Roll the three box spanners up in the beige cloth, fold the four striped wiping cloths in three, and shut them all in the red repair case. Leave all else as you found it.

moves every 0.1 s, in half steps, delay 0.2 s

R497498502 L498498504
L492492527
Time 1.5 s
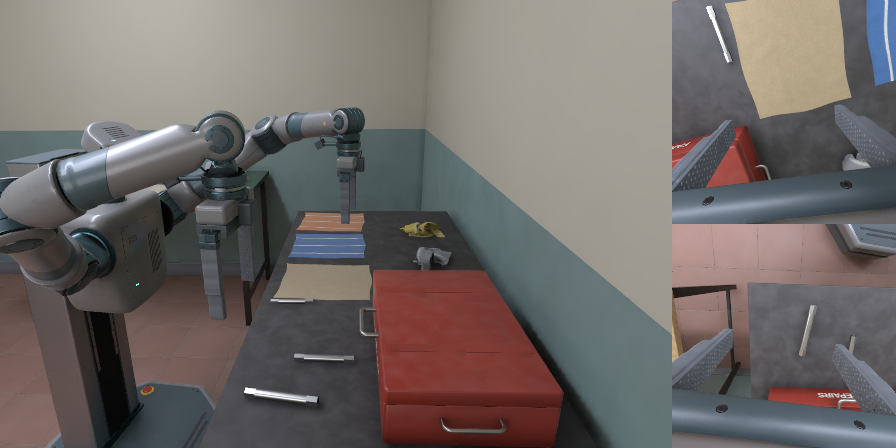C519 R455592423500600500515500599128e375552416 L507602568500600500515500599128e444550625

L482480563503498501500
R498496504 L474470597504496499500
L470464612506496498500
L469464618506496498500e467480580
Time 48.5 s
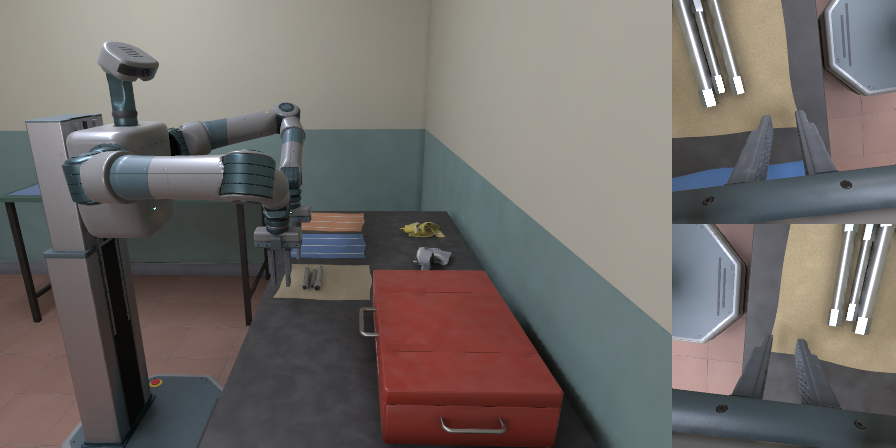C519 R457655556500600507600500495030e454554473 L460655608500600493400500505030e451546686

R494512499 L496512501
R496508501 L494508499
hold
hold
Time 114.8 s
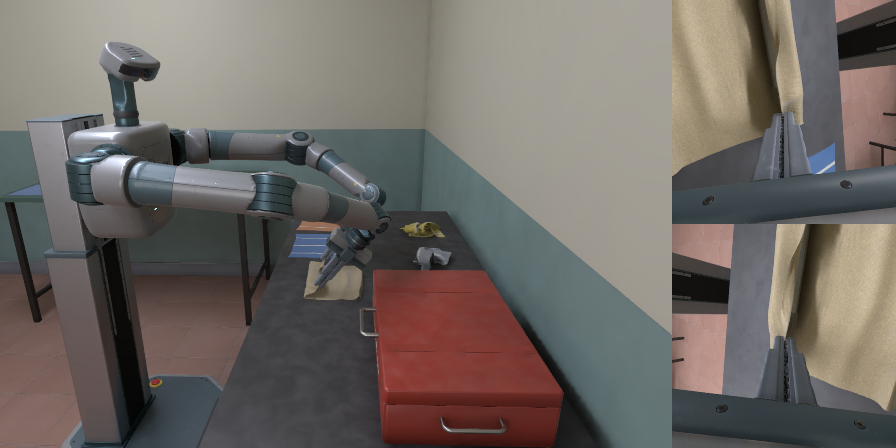C519 R484652557439578512578562497002e461569500 L486652604438578494422438503002e464567655

hold
hold
hold
hold
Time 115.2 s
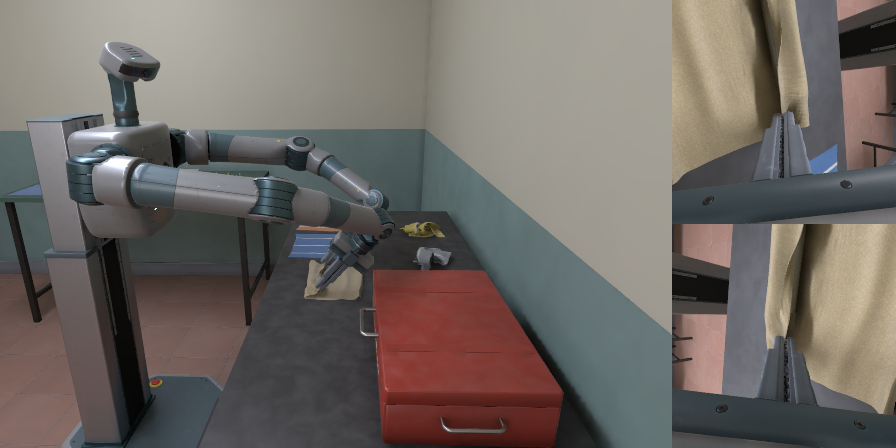C519 R484654557437576511577564497002e461571503 L486654604436576494423436503002e464569652

hold
R496498498
R494498499
hold
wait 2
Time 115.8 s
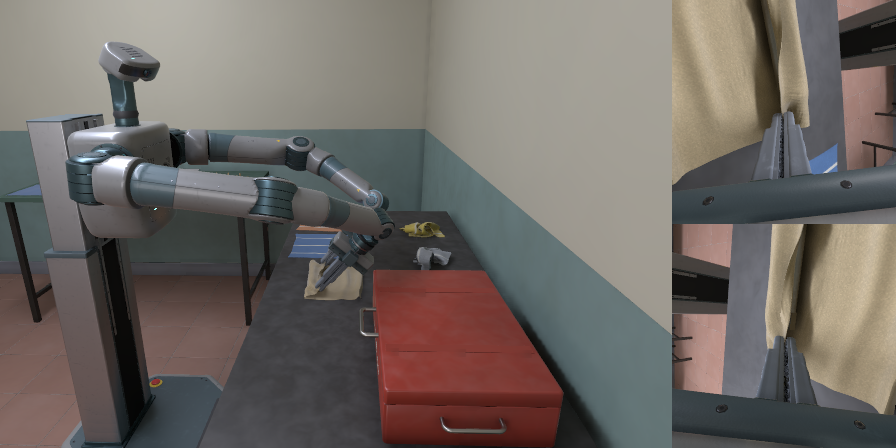C519 R484654556437577511577564497002e461571502 L486654604436576494423436503002e464569652

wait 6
R497498499500500500512 L497498499500500500512
hold
hold
hold
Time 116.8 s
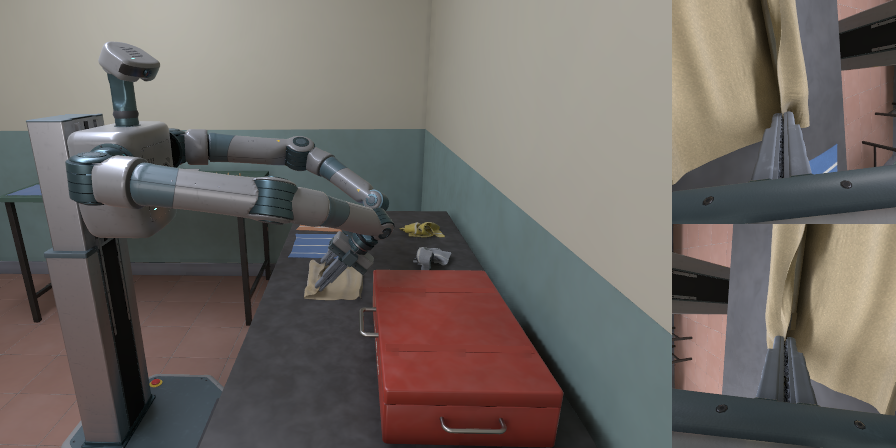C519 R484653556437577511577564497014e461571503 L486654604436576494423436503014e464569652

hold
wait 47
R499498498
R506498498 L504498499
R513500498501500497500 L512498499499500498500
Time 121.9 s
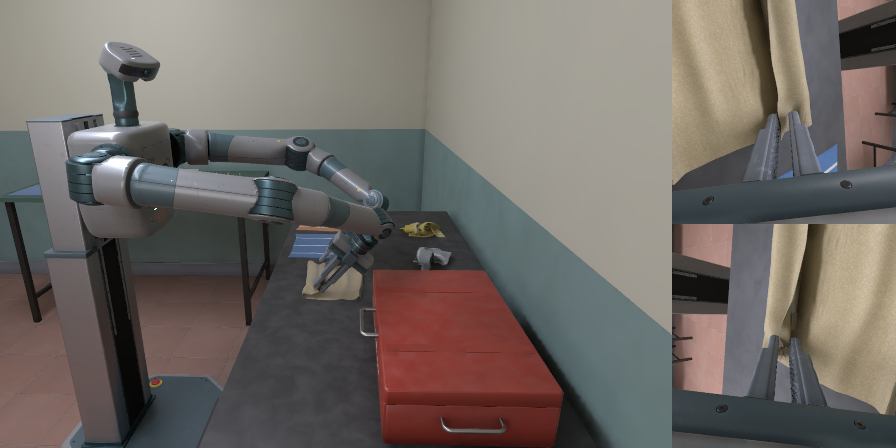C519 R484653557437576511577564497014e461571503 L486654604436576494423436503014e464569652

R521502498 L519500499499500496500
R523502499499500496500 L521500498
R523504499499500496500 L521500498499500496500
R525502498498500494507 L522498500499500496508
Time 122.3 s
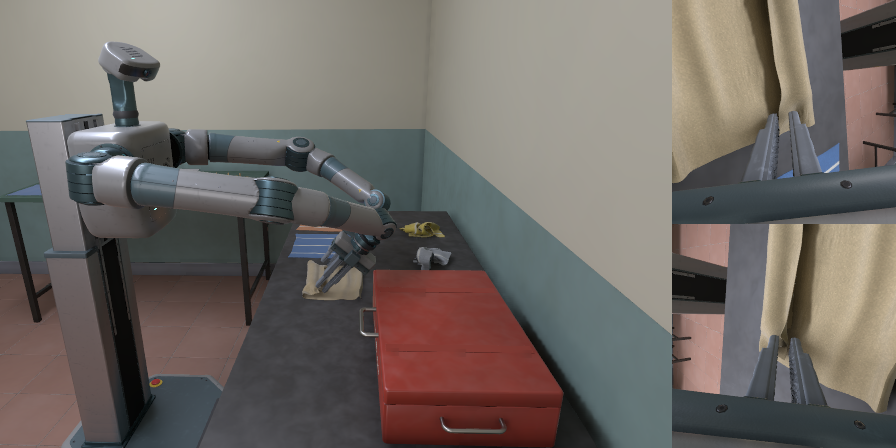C519 R487654556437577511577563497014e461572505 L489654604437577494422437503014e464570650

R525494498499498484500 L524492500500500486500
R527484496498498472508 L528482498500500471507
R529474493497500463500e502434453 L528474498500500461500
R527470494497500461507e500424450 L528470498501500458508
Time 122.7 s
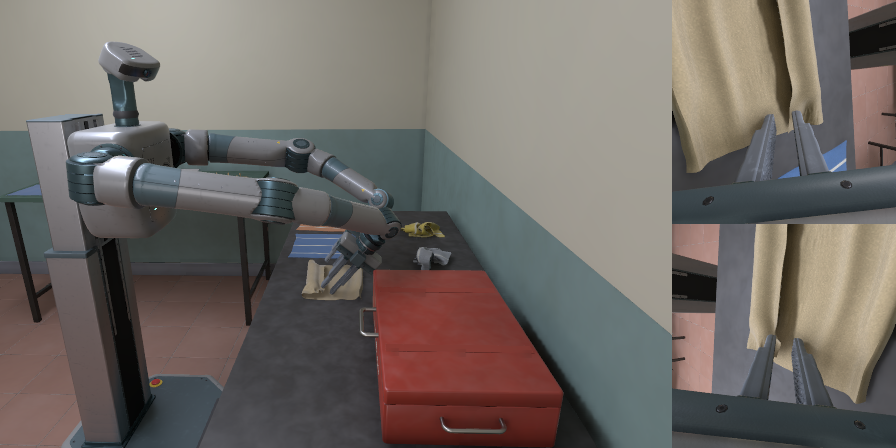C519 R491654556442580510581559497029e461570506 L493654604440580494420440503029e464568651

R530468494498500458500e495426453 L529470497499500460500e492434542
R531468496498500458508 L532470498499500460507e490440538
R533468495498500458500 L532468498498500458500e489438537
R530468494497500461500 L529468497499502460500e486448536
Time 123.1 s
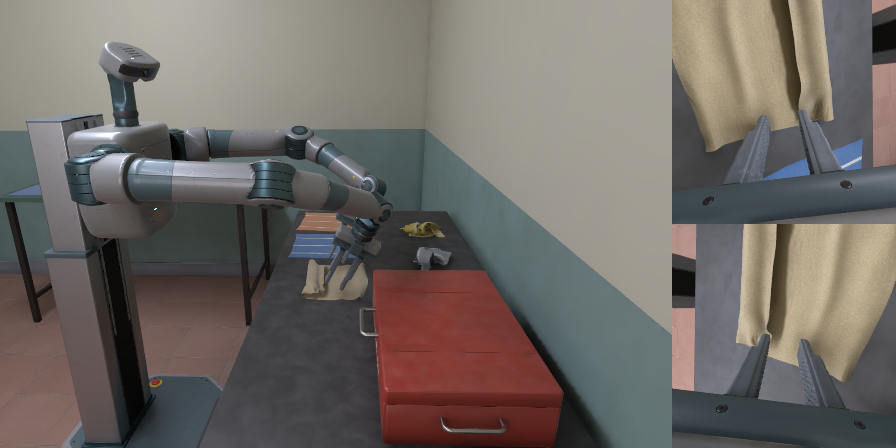C519 R498649555465593509593536496044e461556496 L499649603464593494407464503044e463556660

R521476495498500472500 L521476498499502470500
R509484499
hold
R500498500 L500498500
